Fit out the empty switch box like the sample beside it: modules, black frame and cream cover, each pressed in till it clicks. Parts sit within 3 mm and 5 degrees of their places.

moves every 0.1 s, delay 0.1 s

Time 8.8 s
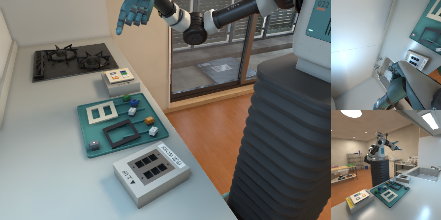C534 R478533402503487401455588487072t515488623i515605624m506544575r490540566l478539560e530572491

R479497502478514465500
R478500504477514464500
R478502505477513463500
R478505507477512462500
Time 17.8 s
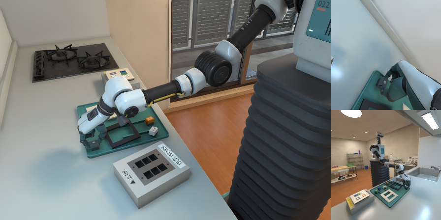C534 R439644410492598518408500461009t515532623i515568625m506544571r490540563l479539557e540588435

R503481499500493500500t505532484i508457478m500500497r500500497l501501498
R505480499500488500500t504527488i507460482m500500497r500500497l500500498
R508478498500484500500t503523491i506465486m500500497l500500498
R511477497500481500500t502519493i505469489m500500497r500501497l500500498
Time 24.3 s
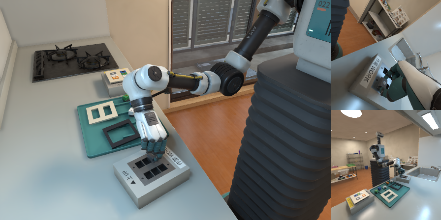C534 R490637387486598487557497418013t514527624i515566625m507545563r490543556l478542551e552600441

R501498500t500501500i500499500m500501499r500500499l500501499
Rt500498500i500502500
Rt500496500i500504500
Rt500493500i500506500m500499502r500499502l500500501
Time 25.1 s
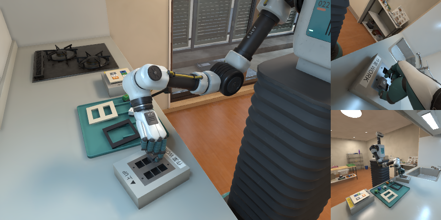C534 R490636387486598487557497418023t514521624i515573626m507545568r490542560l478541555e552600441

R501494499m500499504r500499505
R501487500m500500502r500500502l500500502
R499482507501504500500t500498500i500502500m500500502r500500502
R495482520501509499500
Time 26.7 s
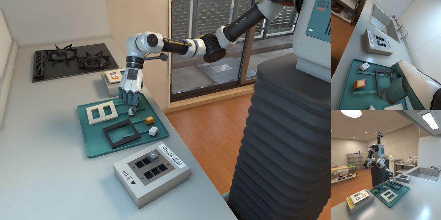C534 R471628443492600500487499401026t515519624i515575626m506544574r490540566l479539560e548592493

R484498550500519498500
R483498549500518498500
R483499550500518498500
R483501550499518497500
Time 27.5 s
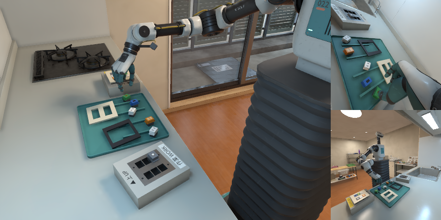C534 R458630483500600500441500419026t515519624i515575626m506544574r490540566l479539560e549574516

R497510508500504500500
R500506502
R501502500501500500500
hold
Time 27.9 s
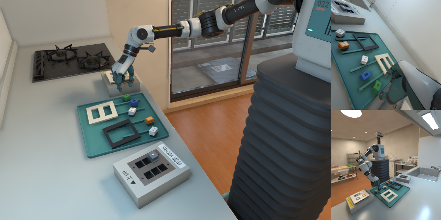C534 R457634487500600500437500422026t515519624i515575626m506544574r490540566l479539560e549575515

hold
hold
R501505499
R502512499
R502517499
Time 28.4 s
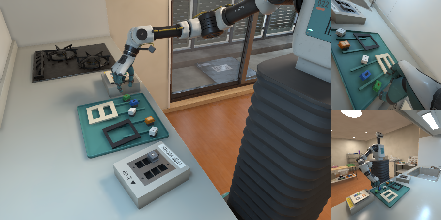C534 R457635487500600500437500422026t515519624i515575626m506544574r490540566l479539560e549575514

R501518499
R501515499
R501510498t500505500i499495500
R501505499
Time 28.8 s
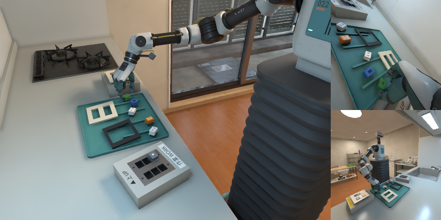C534 R457643487500600500437500422026t515519624i515575626m506544574r490540566l479539560e549580510

R501502499i500494500
Rt500503500i500494500
Rt500503501
R502498500
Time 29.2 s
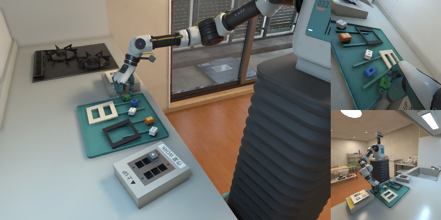C534 R457645487500600500437500422018t515524624i515569626m506544574r490540566l479539560e548581509

Rt500501500i500497500
Rt502518495i503480494m500499499r500501498l500500499
Rt503532487i506467485m500500497r500500497l500500497
Rt503526490i505473488m500500497
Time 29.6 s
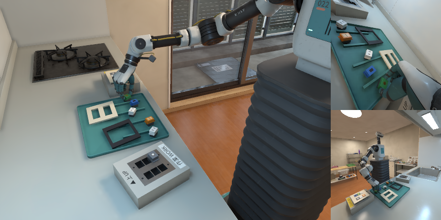C534 R457644487500600500437500422013t515526624i515565626m506544574r490540566l479539559e549581509

R501494499t501517494i503482493m500500497r500500497l501500497
R501487498500499500500t500510497i501488496m500500497r500500497l501501497
R502476495500496500500t500509498i502490497m500500497r500500497
R505467489500492500500t500511498i502488497m500500497r500500497l500500498
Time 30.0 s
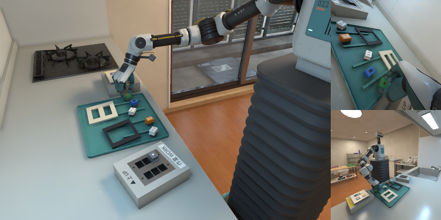C534 R457643487500600500438500422012t516527624i515564625m506544570r491540562l479539556e549580510

R508462479500488500500t501515496i503486495m500500497r500500497l500500498
R512464465500485500500t501518495i502483494m500500497l500500498
R515472454500483500500m500500497r499501498l500501498
R517480448500483500500t502521494i503480493m500500497
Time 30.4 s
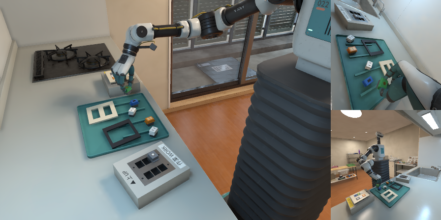C534 R459629478500600500450500413013t515526624i516564625m506544566r491540559l479540553e548575513

R518488446500483500500m500501498l500501499
R519492445500483500500r500501499l500501499
R519496445499483499500t502519494m500501499
R518498444499483499500t501518495i502481494r500501499
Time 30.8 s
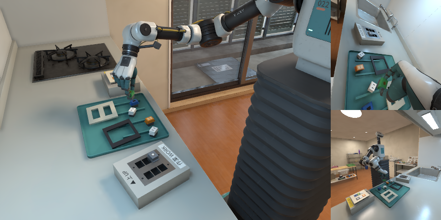C534 R466624457499600501473501404013t515527624i516564625m506545563r490541557l479541551e546583504

R518498444500483500500t501517495i502482494r500501499
R519498444500483500500t501516495i502483494r500502499
R519498445500483500500t501513496i502486495
R519499446500484500500t501511497i502488496
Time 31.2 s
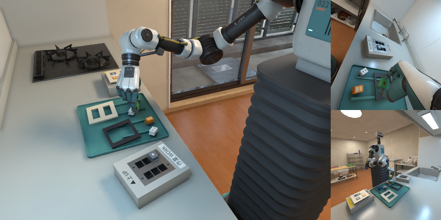C534 R473624434500600500497500400013t515527624i515564625m506545562r490542556l478541551e544593485

R519498446500484500500t501512497
R519498445500483500500t501519495i503482494
R518498445500483500500t502525492i504476491
R519498445500483500500t502526491i504475490
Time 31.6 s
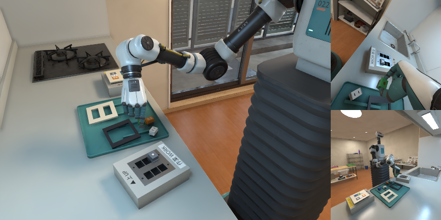C534 R480624412500600500520500402013t515526624i515564625m506545562r490543556l478541551e544597461

R519498445500483500500
R519499445500483500500t501523493i504476491
R518501449500484501500t501520494i504478492
R517503455500486501500t501517495i503481494
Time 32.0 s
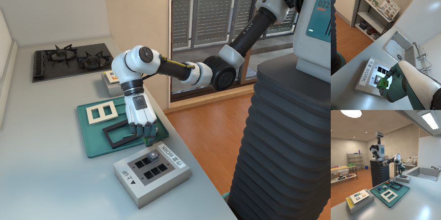C534 R488624390500600500543500410012t516527624i515564625m506545562r490543556l478541551e545593438

R513505465500490500500t500512497i502486496
R509507477500493500500t500509498i502489497
R505507487t500506499i501491498
R503505495i501492498
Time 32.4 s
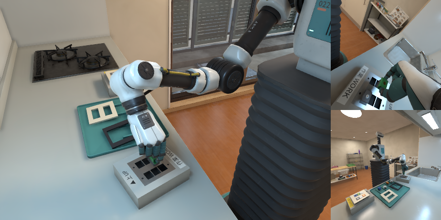C534 R493627375500600500557500418013t515527624i515565625m506545562r490543556l478541551e546588425

R501502499t501509498i502491498
Rt501508498i501492498
R501499500
Rt501510498i501490498
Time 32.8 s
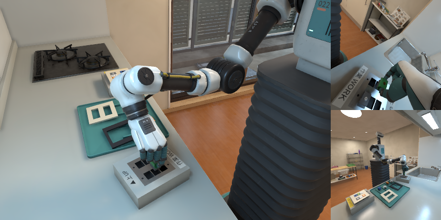C534 R493629373500600500558500418014t515526624i516564625m506545562r490543556l478541551e547588424

Rt501513497i502488497
Ri502487496
R502499499499500500500t501510498i502490497
R502501499498501500500t500507499i501493498
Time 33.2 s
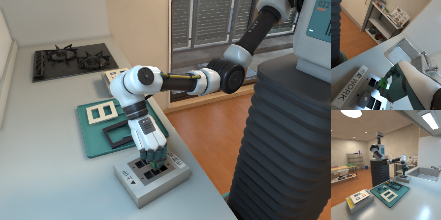C534 R493629373500600500558500418013t515526624i515564626m506545562r490543556l478541551e547588424

R502505499t500505499i500494498m500500501r500500501l500500501
R502509500t500505499i500495499m500499502r500499502
R502511500t500504499i500496499m500499503l500499502
R501510500t501507498i501494498r500499502
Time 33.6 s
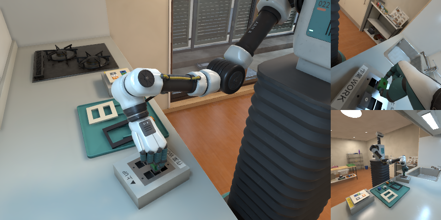C534 R493631373500600498557499418014t515525624i515564625m507545563r490543557l478541552e547589425

R501506500
Rt501509498i501491498r499500500
Rt501516496i502484495
Rt503527491i505474490
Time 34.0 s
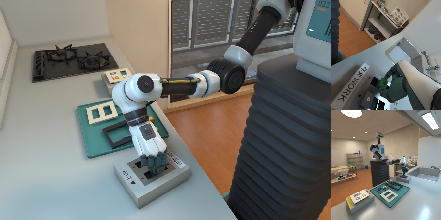C534 R493634373500600498557499418013t515526624i515565625m507544565r490542559l478540553e547589425

Rt503532488i506469486m500500499r500501499l501501499
R502502500t503528490i503471488m500501498r500501498
R503507500t502530489i501469486l500501498
R502511500t503527490i503472488
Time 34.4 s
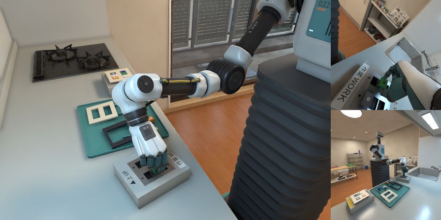C534 R493634373500600498557499418012t516527624i517564625m507544564r490543557l479541552e547589425

R502516501t503521494i502478492m500500499
R503517501t502515496i502484495r500501499
R504521501t501511498i502487497
R504522502t500508499i501490498
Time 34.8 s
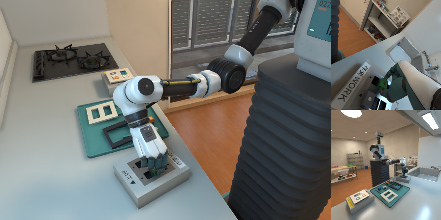C534 R493636373499600498557499418012t515527624i515564625m507545563r490543556l478542551e547589425

Rt501508499i501492499
R503515501t502513498i502489497
R502508500t502516497i502486496
R501502500i502487496
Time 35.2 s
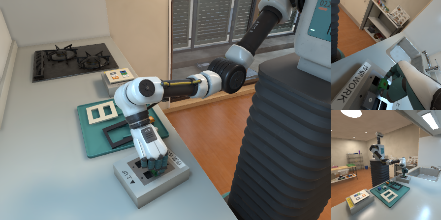C534 R493637373498600497557499418014t514525624i515563625m507545563r490544556l478542551e547589425

R501498499t502515496
R501496499t501512497i501490497
Rt500509498i501492498
R502496499t500507499i501494499m500500501r500499501
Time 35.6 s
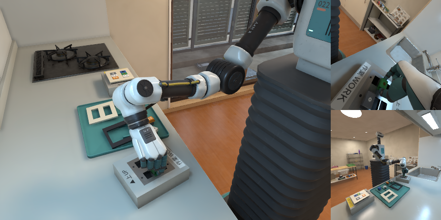C534 R493637373500600499557499418014t515525624i515563625m507545563r490544556l478542551e547589425

Rt500506499i501496499m500500502r500499502l501500501
Rt500505499i501496499m500499503r500499503l501499502
Rt500503499i500497499m500500502
R501498499t500501500i500499500m500500499r500500499l500500499
Rt500499500i500501500
